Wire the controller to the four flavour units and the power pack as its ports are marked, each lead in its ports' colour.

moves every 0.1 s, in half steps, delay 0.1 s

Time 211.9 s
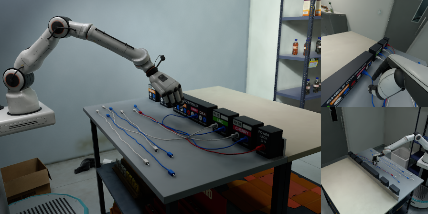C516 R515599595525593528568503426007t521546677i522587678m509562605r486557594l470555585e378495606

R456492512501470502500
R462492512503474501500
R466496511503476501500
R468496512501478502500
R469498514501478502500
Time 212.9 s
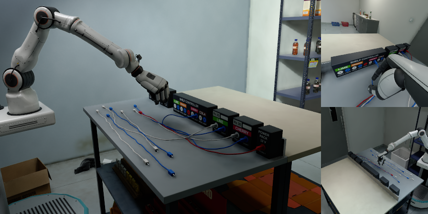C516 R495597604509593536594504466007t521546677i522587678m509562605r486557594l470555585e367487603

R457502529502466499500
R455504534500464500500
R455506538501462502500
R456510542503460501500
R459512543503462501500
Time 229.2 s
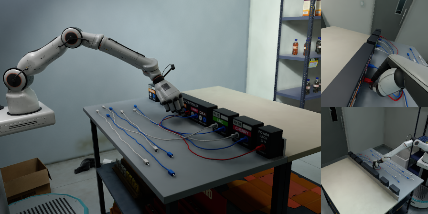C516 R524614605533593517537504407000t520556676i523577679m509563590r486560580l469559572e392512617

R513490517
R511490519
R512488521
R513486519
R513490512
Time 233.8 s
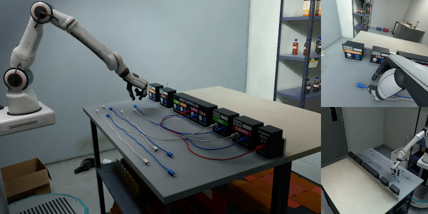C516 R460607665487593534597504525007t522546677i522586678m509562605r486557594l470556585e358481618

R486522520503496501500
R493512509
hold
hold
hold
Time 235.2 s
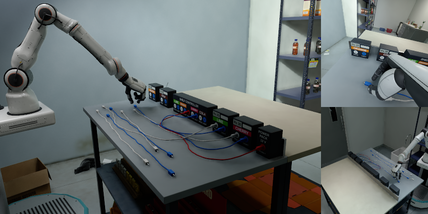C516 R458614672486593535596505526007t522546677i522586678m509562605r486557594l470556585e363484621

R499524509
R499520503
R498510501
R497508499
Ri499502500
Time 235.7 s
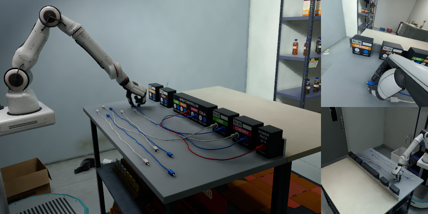C516 R458619674486593535596504526006t522546677i523584678m509562605r486557594l470556585e366486622

Ri499503500
Ri499504500
R496506500t500502500i500500501
R496504500t500504500i500498501
R496502500
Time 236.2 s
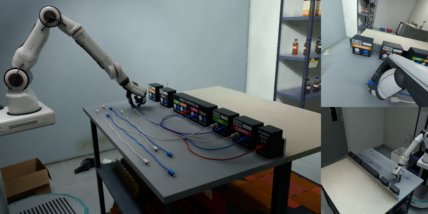C516 R458619674487593535596504526004t522548676i522584678m509562605r486557594l470556585e365486622

R496502500t499504500i500496500
Rt500504500i501494500
Rt500501500
Rt501504499i501496499r500500499l500500499
Rt501509497i501492497m500499496r500500496l500500497
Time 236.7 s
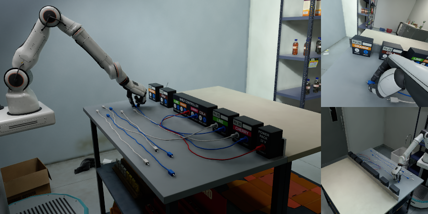C516 R458619674487593535596504526001t521550677i523581679m509562605r486557594l470556584e365486622

Rt501514495i501489495l501500496
R496500500t501512496m500500495r500500496l501501496
R497492497t501513497i502487496m500500495r500500496l501501496
R499480496t501511497i502489497r500500496
R502464493500504500500t501507498i501493498m500500496r500501496l501501497
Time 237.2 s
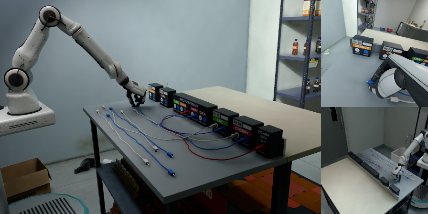C516 R458617674486593535596505526000t521552677i523581678m509562598r486557587l470557578e364485622

R505454490500508500500t501506498i501494498m500500496r500501496l500501497
R507454485501514502500m500500496r500501496l500501497
R514456480500518504500t501508498i501492498m500500496r500501497l500501497
R516460475500520504500t501510497i501491497m500501496r499501497l500501497
R519466471498522505500t501511497i501490497r499501498
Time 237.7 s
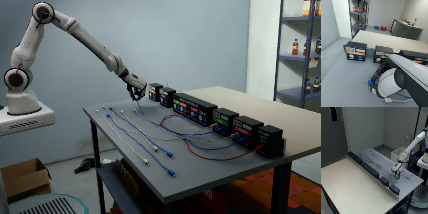C516 R461606669489592537599507513000t521551677i523581678m509563592r486558582l469559574e357481620

R520472469498522507500t502512496i502489496m500501497r499502498
R521478471501522508500t502514496i502488496
R522482468501524508500r500502498
R525484465499526509500
R527486462499528509500t501513496
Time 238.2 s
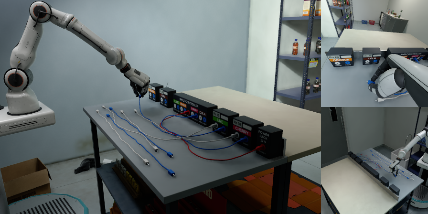C516 R468600661491592539598514490000t522551676i523580678m509564590r486560580l469559572e356480619

R528488462500530506500
R530492459500534506500
R531494458500534504500
R531496458501534502500
R530496461500534500500
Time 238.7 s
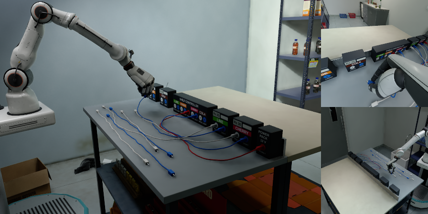C516 R477598650498591542590520461000t522551676i523580678m509564590r486561580l469559572e359481618

R527498462498534501500
R527500464497532499500
R528502466496530495500
R527504469495530493500
R529506468493532494500
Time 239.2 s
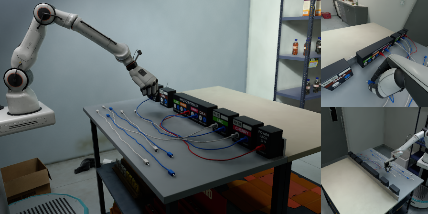C516 R486599640513591539575517436000t522551676i523580678m509564590r486561580l469559572e362483619

R532510467492534495500
R539512466491534493500
R542516469491534493500
R546524470491536493500
R548530475492534495500
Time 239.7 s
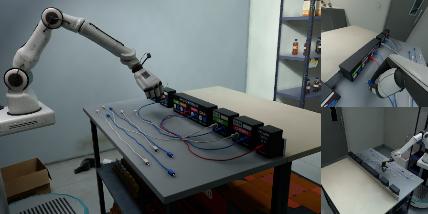C516 R497602631527592527554509416000t522551676i523580678m509564590r486561580l469559572e368488621

R544536486494528496500
R539536496495520498500
R527532503497510499500
R517522504
R505510502
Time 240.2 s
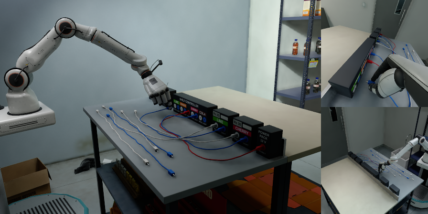C516 R508611628533593518538505407000t521551676i523580678m509564590r486561580l469559572e382501626

Rt501509497i501492497r500501499
Rt501506498i501495498r500501500
Rm500500501r500500501l501500501
R500498500m500500502r500499502
R508498504t501506499m500499502l501499502
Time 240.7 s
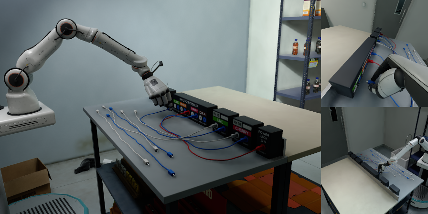C516 R509612628533593518538505408000t522551676i523581678m509564590r486560581l469559573e382501626

R514496510
R517496511
R519496510500502500500
R515498507t501507498i501493498m500500501
R511496507i501494499r499500500
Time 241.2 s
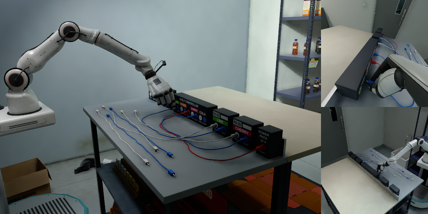C516 R514612630533593518537505407000t522551677i523581678m509563592r486560582l470558574e386506628

R506498504
R503496503t501506498
R503498503
R503498503t501506498i501492497
Rt501507498i501491497m500500499l500500499
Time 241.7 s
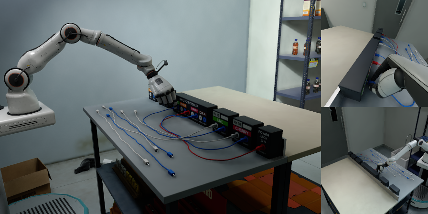C516 R515612631533593518537505407000t521552676i523582679m509563592r485560582l469558574e386507628

Rt502509498i501490497m500501498r500501498l500501499
Rt502511497i501490497l500501498
Rt503512497i502488497m500501498
Rt503515496i503485495
R501498504t503518494i503481493
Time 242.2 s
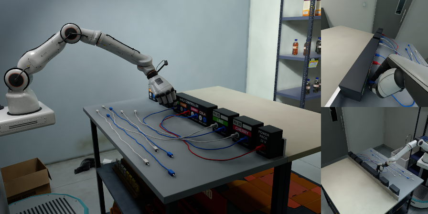C516 R515611631533593518537505407000t521552676i523581679m510564590r486561580l469559573e387507628

R504500505t503518494r500501499
hold
R505502507t504518494m500500499
R507502508
R508502510
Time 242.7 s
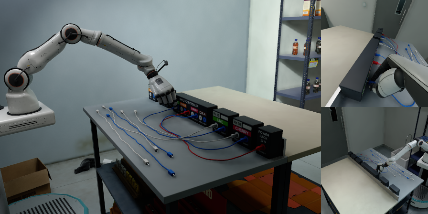C516 R515612631533593517536505407000t520553676i522581679m510564589r486561579l469559572e387508628

R507504512
R507506514
R509502512t504517494i504480492
R510498509501498497500
R512500508
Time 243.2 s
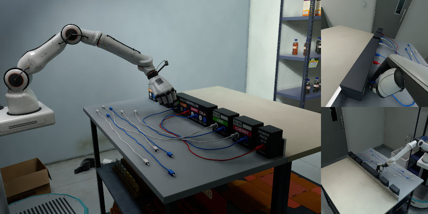C516 R516612631533593517536504407000t519554676i522582678m510564589r486561579l469559572e387508629

R512504508
R511506511
R508506516
R507504514
R507500512
